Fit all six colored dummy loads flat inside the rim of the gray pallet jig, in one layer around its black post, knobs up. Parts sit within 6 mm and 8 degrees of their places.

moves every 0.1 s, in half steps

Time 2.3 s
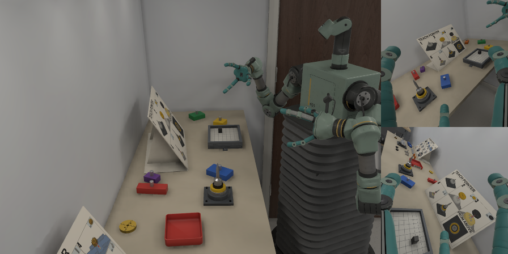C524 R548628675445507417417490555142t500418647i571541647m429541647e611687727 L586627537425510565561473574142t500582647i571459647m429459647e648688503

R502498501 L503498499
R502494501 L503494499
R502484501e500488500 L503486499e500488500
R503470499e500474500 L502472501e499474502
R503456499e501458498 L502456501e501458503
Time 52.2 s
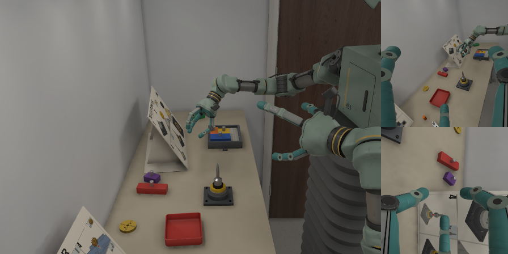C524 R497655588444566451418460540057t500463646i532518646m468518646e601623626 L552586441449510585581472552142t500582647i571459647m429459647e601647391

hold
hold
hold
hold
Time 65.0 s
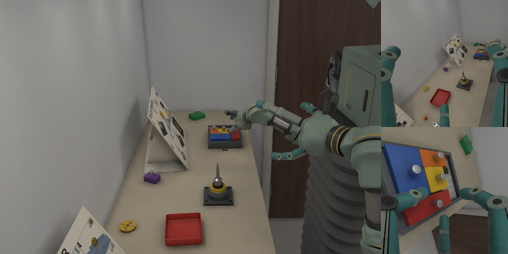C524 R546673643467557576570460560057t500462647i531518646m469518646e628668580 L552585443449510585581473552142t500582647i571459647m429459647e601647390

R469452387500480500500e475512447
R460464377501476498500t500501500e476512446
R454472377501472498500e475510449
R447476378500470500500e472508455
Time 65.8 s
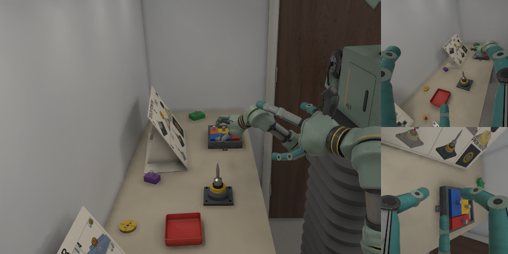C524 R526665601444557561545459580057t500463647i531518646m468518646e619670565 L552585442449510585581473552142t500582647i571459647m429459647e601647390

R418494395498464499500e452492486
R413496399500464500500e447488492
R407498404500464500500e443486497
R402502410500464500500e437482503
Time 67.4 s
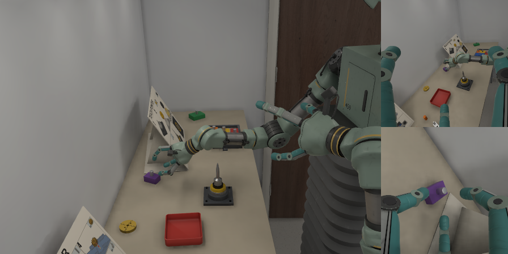C524 R464680563420557519492459591057t500463647i531518646m468518646e580653568 L552585442449510585581473552142t500582647i571459647m429459647e601647390

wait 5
R504496501
hold
hold
R503498503
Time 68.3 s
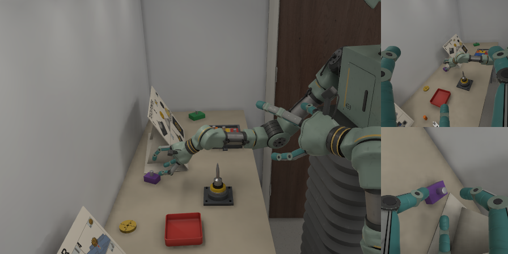C524 R464680563420558519491459591057t500463647i531518646m468518646e580652568 L552585442449510585581473552142t500582647i571459647m429459647e601647390

hold
hold
hold
R469514507t500509500i494496501m507497501
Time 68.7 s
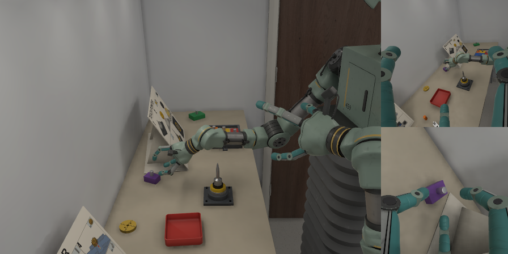C524 R464680564420558519491459591057t500463647i531518646m468518646e580652569 L552585442449510585581473552142t500582647i571459647m429459647e601647390

R438530515497500501500t500513500i491494501m510495501
R433536517t500513499i490494500m510495500
R454534514t500513500i489494500m511493500
R478526507t500511500i489494500m511493500
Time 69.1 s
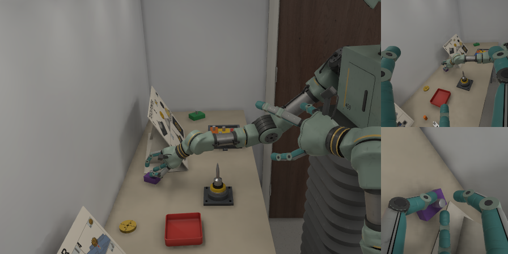C524 R454686566420558518492459591029t500480647i520512647m480512647e571646566 L552586442449510585581473552142t500582647i571459647m429459647e601647390

R495516502t500501499i498499499m502499499
R502508501t500505498i493496497m507496497
Rt500501500i498499500m502499500
Rt500505500i495497499m506497499
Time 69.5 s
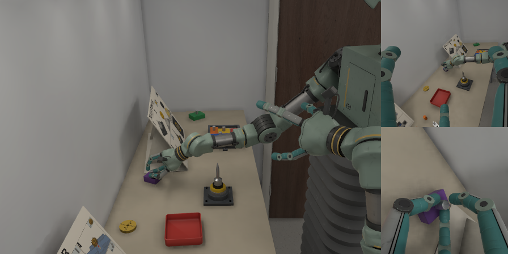C524 R453688566420557518491460591018t500484646i515508646m485509646e570645565 L552585442449510585581473552142t500582647i571459647m429459647e601647390

Rt500507498i493496497m508495497
Rt500509496i490494495m511493494
hold
Rt500507497i495497498m509493495
Rt500505498i497498499m507494496
hold
Rm507493496
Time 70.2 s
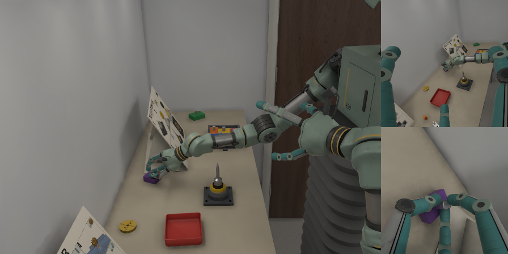C524 R453688566420557518491460591013t500485646i512506645m487509646e570645565 L552585442449510585581473552142t500582647i571459647m429459647e601647390

Ri496499498
hold
hold
R504478501
R506456500
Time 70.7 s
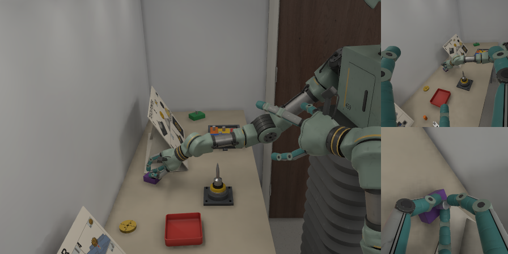C524 R453688566420557518491460591013t500485646i511507645m486509646e570645565 L552585442449510585581473552142t500582647i571459647m429459647e601647390

R517426494500494500500e511504526
R534406485500486500500e523512541
R557398475500476500500t500506497i497499499m507493496e537520553
R577398463500468500500t500507497i496498499m508492496e547522561
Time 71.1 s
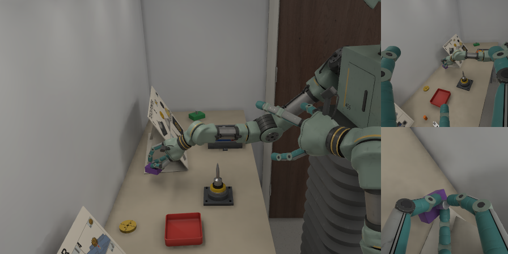C524 R457674564419557513486460590013t500485646i511507645m486508646e574647571 L552586442449510585581473552142t500582647i571459647m429459647e601647390

R592404456499462502500t500508496i495497498m509492495
R598410452499458502500t500509496i494497497m510491494
R601416449500456500500
R601418449500456500500
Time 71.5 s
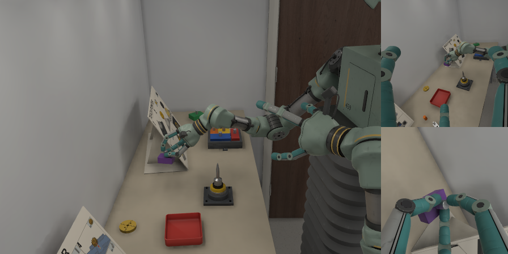C524 R471661557418557497469459586013t500486646i511506645m486508646e583650582 L552585442449510585581473552142t500582647i571459647m429459647e601647390

R599418450500458500500i495497498
R595422453500462500500e520480559
R580432460500472500500e510480545
R562448468500482500500
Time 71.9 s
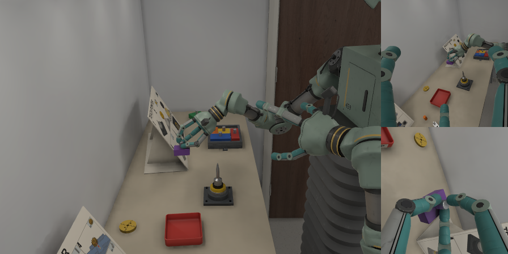C524 R489646547421557477448459575013t500486646i511506645m486508646e588648592 L552585442449510585581473552142t500582647i571459647m429459647e601647390

R538468480498490499500
R519482490
Rt500506497i499499499m507492495
hold
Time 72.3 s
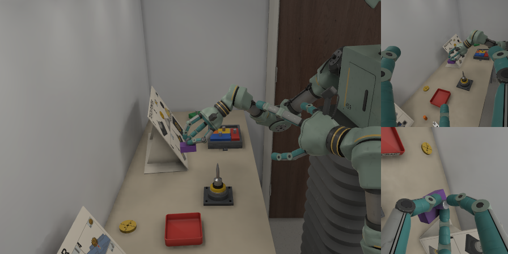C524 R493642544422557473445459573013t500485646i511506645m486508646e588647594 L552585442449510585581473552142t500582647i571459647m429459647e601647390

hold
Rt500507497
B500498499
B500492497
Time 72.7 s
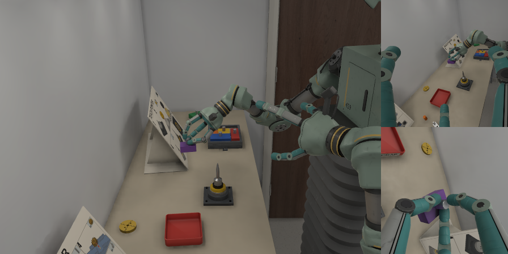C524 R493642544422557473445460573013t500485646i511506645m486508646e588647594 L552585442449510585581473552142t500582647i571459647m429459647e601647391

Ri499500500 B501484494
B501475491
B501466488
R502500511 B501458485
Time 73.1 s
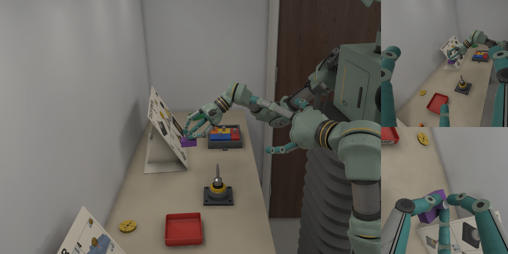C524 R494642558422557475447459574013t500485646i512507646m486508646e590647606 L550586454451510587582473550142t500582647i571459647m429459647e597646402

B501452483
B501446481
B502441479
B502438477
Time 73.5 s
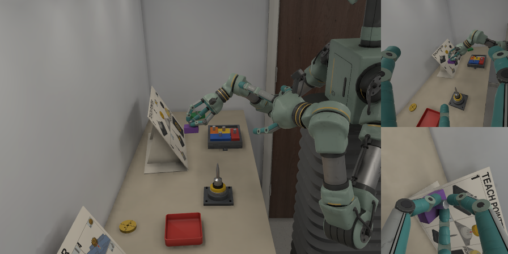C524 R497642590420557479451459577013t500485646i512507646m486508646e595647632 L547585483456510589585473545142t500582647i571459647m429459647e591647428

B501435476
B501433476
B501433476
B501435476
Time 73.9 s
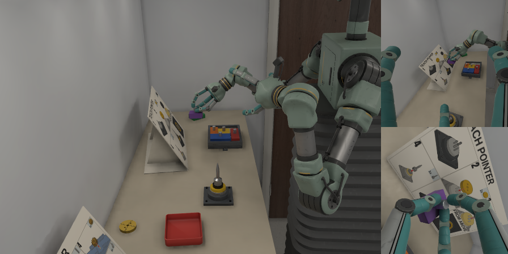C524 R502642629419557485457460581013t500485646i512507646m486508646e604647663 L545585519463510592588473539142t500582647i571459647m429459647e585647460

B501437477
B501440478
B501444480
R501496496502500501500 B501450482
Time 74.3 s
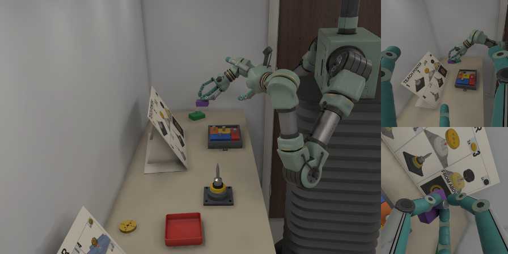C524 R510642661418557490462460583013t500485646i512507646m486508646e614647692 L546585549468511594590473533142t500582647i571459647m429459647e582647490

B501457484
B501464486
B501472490
B501480493
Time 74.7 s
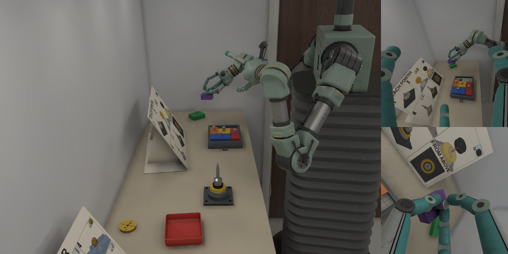C524 R517642686418556494466459585013t500485646i512507646m486508646e621647709 L547585573473511596592473529142t500582647i571459647m429459647e581647509

B501489496
hold
hold
hold
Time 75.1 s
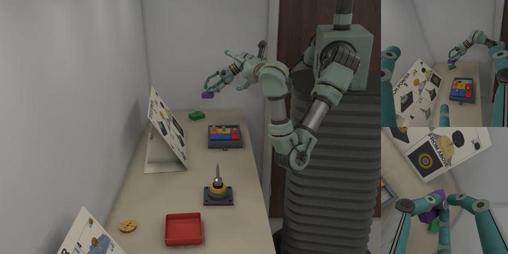C524 R518642689418557495466459585013t500485646i512507646m486508646e622647712 L547585576473510596592473528142t500582647i571459647m429459647e581647512

hold
hold
hold
R508514495500498500500
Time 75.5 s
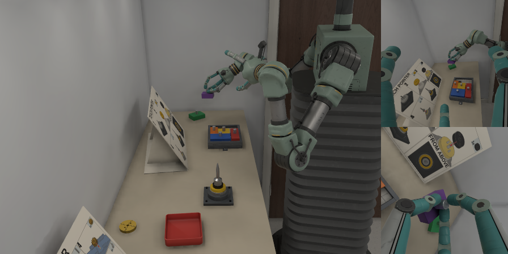C524 R518642689418557495466459585013t500485646i512507646m486508646e622647712 L547585575474510596592473528142t500582647i571459647m429459647e581647512

R515532482500496500500
R526554467500492500500
R533568459499488502500
R538580452499484502500
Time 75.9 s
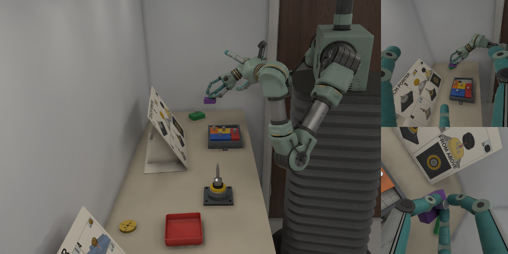C524 R521650685418557491463459583013t500485646i512507646m486508646e628651710 L547585575474510596592473528142t500582647i571459647m429459647e581647512

R538588452499482502500t500508496i500499499
R533590459500484500500
R528588466500486500500
R519574478
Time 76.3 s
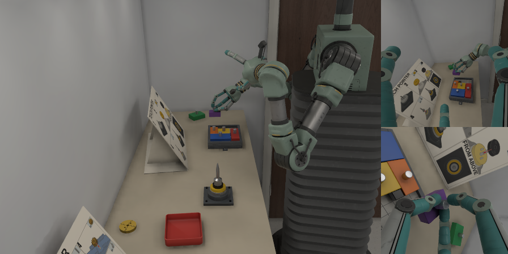C524 R526666677419556483455459580014t500485646i512507645m486508646e637656707 L547585575474510596592473528142t500582647i571459647m429459647e581647512

R513558490
R506534496500498500500
hold
hold
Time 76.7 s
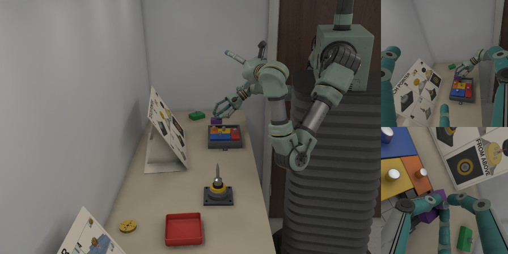C524 R527674676419556482454459579014t500485646i512507645m486508646e641658705 L547585575474510596592473528142t500582647i571459647m429459647e581647512

hold
hold
R502502501499496502500
R502506501499492502500
R502508501
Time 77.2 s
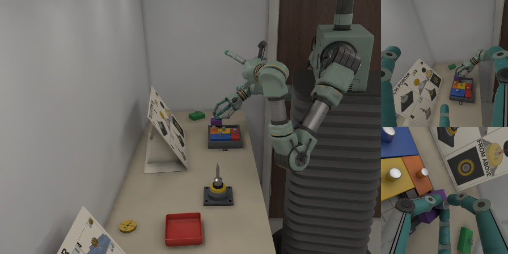C524 R527675676420556480452459578014t500485646i512507645m486508646e641658706 L547585575473510596592473528142t500582647i571459647m429459647e581647512

R502508501501496503500
R502512501
R503514499
R501512496
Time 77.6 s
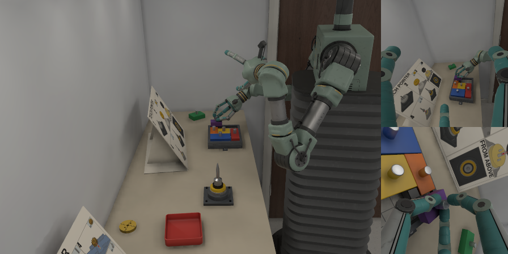C524 R527677676419555479451458577014t500485646i512507645m486508646e642658706 L547585575473510596592473528142t500582647i571459647m429459647e581647512

R502508494
R501506496
R503506499
R502510501
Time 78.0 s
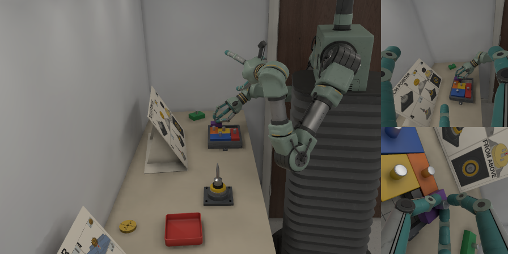C524 R527679675419555479451458577014t500485646i512507645m486508646e642658705 L547585575473510596592473528142t500582647i571459647m429459647e581647512

R502514501
R502516501
R502514501
R502510501
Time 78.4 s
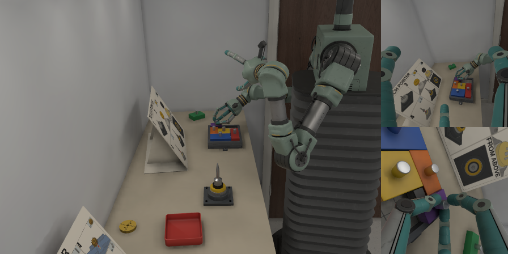C524 R527682675419555479451458577014t500485646i512507645m486508646e643659704 L547585575473510596592473528142t500582647i571459647m429459647e581647512

R500506500
R500502500i498499500m508493495
R498502499
R500500500
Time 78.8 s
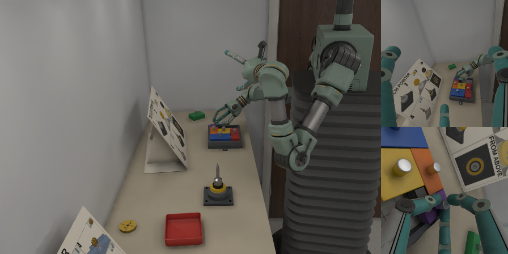C524 R527683675419555479451458577013t500486646i512507645m486508646e643659704 L547585575473510596592473528142t500582647i571459647m429459647e581647512

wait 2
Rt500504499i499500500m504496498
R502500501t500499500i500500499m501500500
Rt500498500i501501500m499501500
R502498501t500497500i503502500m498501500
Rt500497500i504502501m496502500
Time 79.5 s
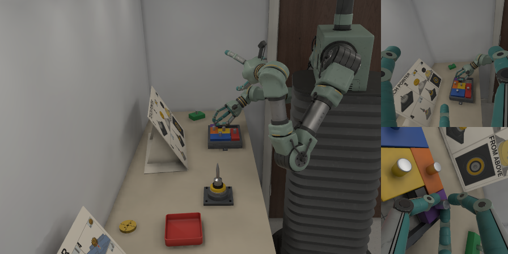C524 R527683675419555479451458577017t500483646i513508645m485510646e642659704 L547585575473510596592473528142t500582647i571459647m429459647e581647512

R502494501t500491500i508504501m492504500
R502480501t500481500i515508501m486508500
R501464503t500475499i515509500m485508500
R500444522t500479499i512507500
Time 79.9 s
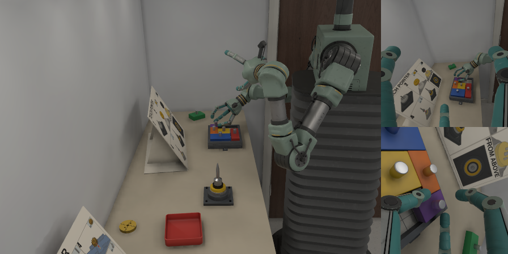C524 R527680675419555479451458577052t500463646i527515646m472517646e642659705 L547585575474510596592473528142t500582647i571459647m429459647e581647512

R498436549t500494500
R494444581t500503501
R493460607499502497500t500506501i501501500
R489478622
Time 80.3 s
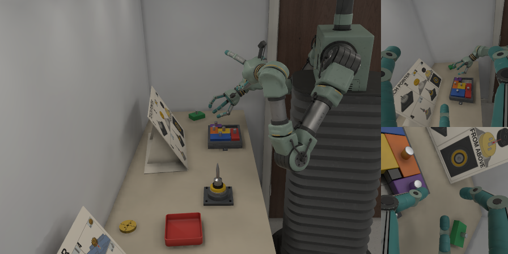C524 R526672689420556479451459577058t500462646i532518646m468519646e641652714 L547585575473510596592473528142t500582647i571459647m429459647e581647512

R489490629499504497500
R487498628
R485502627500504500500
R483508626503504499500
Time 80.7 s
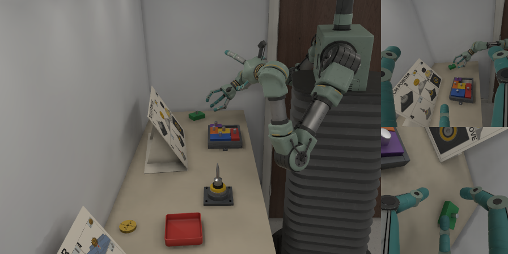C524 R523672711420557480452460578058t500463646i532518646m468519646e641642725 L547585576473510596592473528142t500582647i571459647m429459647e581647512

R477514624
R472522616501504498500
R466528603
R461530573
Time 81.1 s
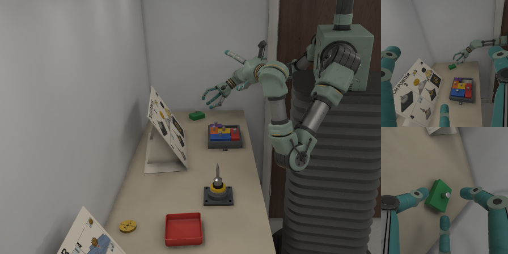C524 R519675729420557482453460579058t500463646i532518646m468519646e635636728 L547585576473510596592473528142t500582647i571459647m429459647e581647512

R462528543
R474518518
R487508506502502501500
hold
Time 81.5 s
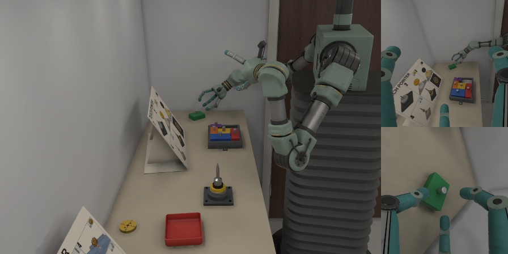C524 R513680735420557482454460579058t500463646i532518646m468519646e628637725 L547585576473510596592473528142t500582647i571459647m429459647e581647512

hold
hold
hold
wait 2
R503496497
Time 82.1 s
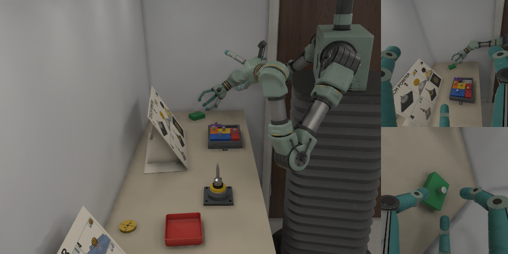C524 R513680735420557483454459579058t500463646i532518646m468519646e628637725 L547585576473510596592473528142t500582647i571459647m429459647e581647512

hold
R503496497
hold
hold
R467514491t500508500i493496500m507496500
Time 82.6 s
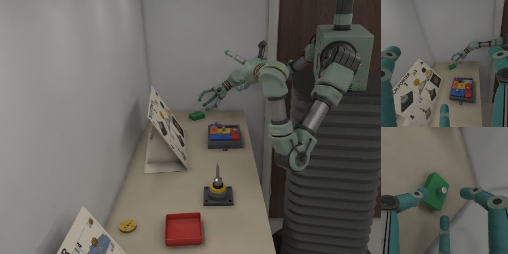C524 R513680734420557483454459579058t500463646i532518646m468519646e628637725 L547585576473510596592473528142t500582647i571459647m429459647e581647512

R435530485t500511500i490494500m510494500
R430540481t500511500i490494500
R450536485503500499500t500511500i490494500m510494500
R478528491t500511500i490494500m510494500
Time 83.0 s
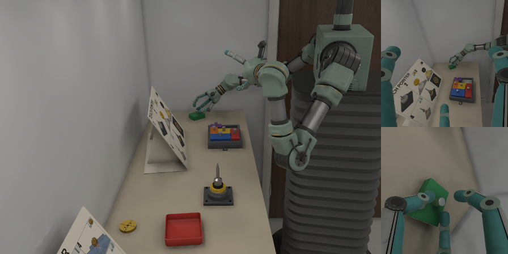C524 R503686732420557482454459579034t500475646i522512647m478513646e615638718 L547586576473511596592473528142t500582647i571459647m429459647e581647512

R493516495t500510500i491495500m510494500
R503508499t500502499i497498499m503498499
Rt500505498i493496497m506496497
Rt500507496i490495494m509494494
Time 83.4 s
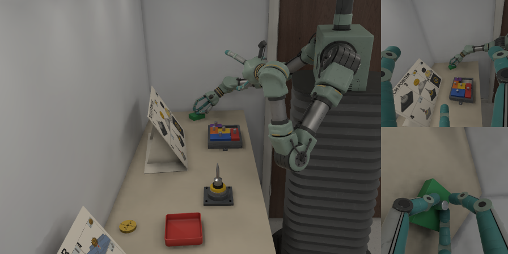C524 R502688732420558483454459578018t500483646i514508646m485509646e613638716 L548585575473510596592473528142t500582647i571459647m429459647e581647512

Rt500508497
hold
Rt500505498i496498498m506495497
Rt500504499i498498499m504496498
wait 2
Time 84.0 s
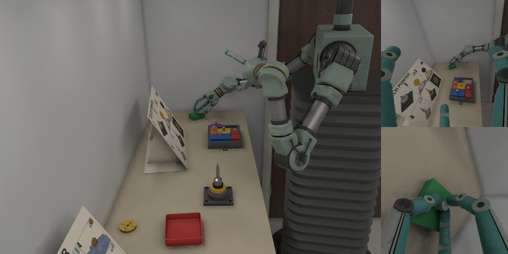C524 R502688732420558483454459578013t500485646i511506644m486509645e613638716 L547585575473510596592473528142t500582647i571459647m429459647e581647512

Rt500504498
R501494498
R501480498
R504462495
R522448481500506500500
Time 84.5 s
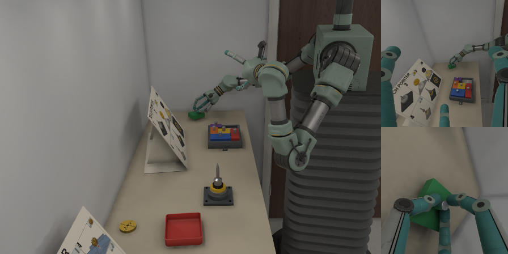C524 R502685732420558483454459578013t500484646i511506644m486509645e614637717 L547585576474510596592473528142t500582647i571459647m429459647e581647512

R543444461500512500500e572512535
R563446437499516502500t500506497i496498498m506495497e592522529
R576444420499518502500t500507497i495497497m507494496e595532515
R584446410497520501500i494497497m508494496
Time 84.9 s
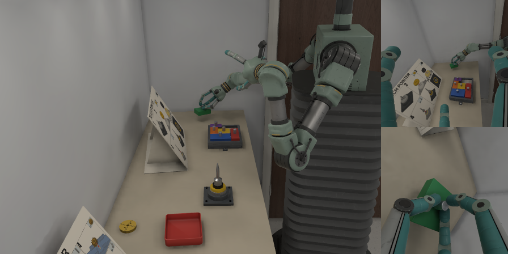C524 R510678724419558490460459582013t500485646i511506644m486509645e628640722 L548585576474510596592473528142t500582647i571459647m429459647e581647512

R588448406497522501500
R590454406499526502500
R591458404499526502500
R590466402499528502500
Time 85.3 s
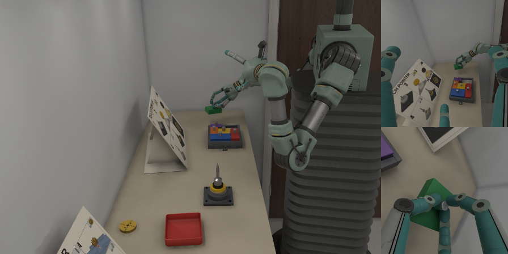C524 R527670706418558502473459587013t500485646i510506644m486508645e642649717 L547585575474510596592473528142t500582647i571459647m429459647e581647512

R588472401499528502500
R580482394499530502500
R571494388499532502500
R555508382500532500500
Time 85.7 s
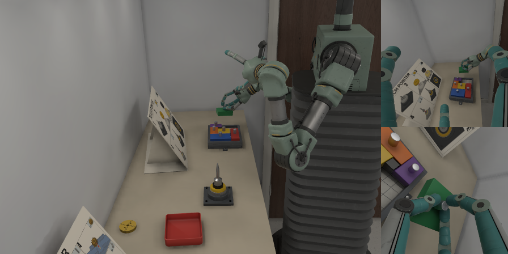C524 R540667688419557517490459590013t500485646i510506644m486508645e649662700 L547585575474510596592473528142t500582647i571459647m429459647e580647512

R538520382500532500500
R522528399500528500500
R513532428500522500500e502524396
R507524460
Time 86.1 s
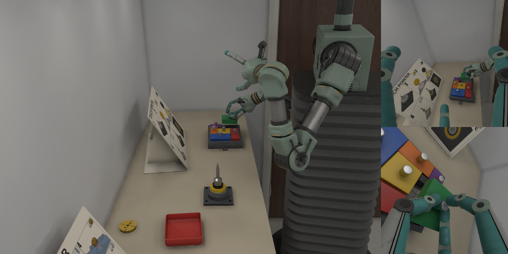C524 R544672673423557529504459591013t500485646i510506644m486508645e650671674 L547585575474510596592473528142t500582647i571459647m429459647e580647512

R505514483500506500500
hold
hold
hold
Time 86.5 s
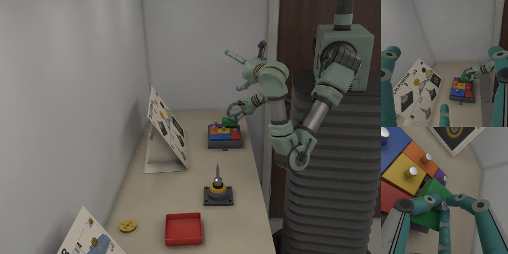C524 R544674672423557530505459591013t500485646i510506644m486508645e650671672 L547585575474510596592473528142t500582647i571459647m429459647e580647512

hold
hold
hold
R503498503
R502498505t499507496i496498498m507493496
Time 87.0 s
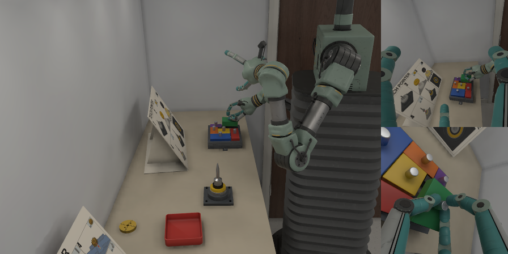C524 R544674671423557530505459591013t500485646i510506644m486508645e650671672 L547585575473510596592473528142t500582647i571459647m429459647e581647512

hold
hold
hold
R501500503502500494500
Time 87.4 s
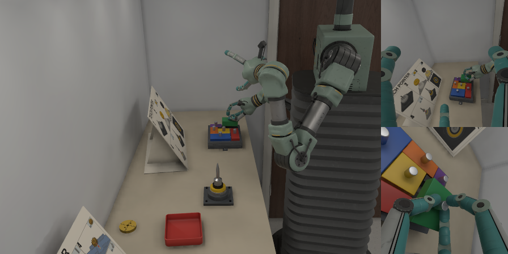C524 R544674672423557530505459591013t500485645i510506644m486508645e650671672 L547585575473510596592473528142t500582647i571459647m429459647e581647512

R501504503504500491500
R501508503
R504510501
R504512501
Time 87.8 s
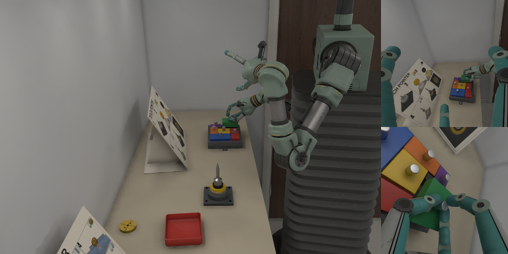C524 R544675672426559531503457590013t500485645i510506644m486508645e649671671 L547585575473510596592473528142t500582647i571459647m429459647e581647512

R504514501
R501512498
R498510495
R498506495
